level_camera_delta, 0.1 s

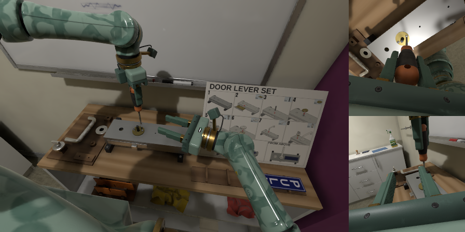R -23 361 338, -92 1 39, 39 -3 92, 44. L -125 336 438, 0 100 -2, 56 -1 -83, 33. Base. Camera 584, 1 69 72, 100 -1 0

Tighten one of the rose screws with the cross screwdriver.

R500500500500500500500 L500500501500441501467 B500500500
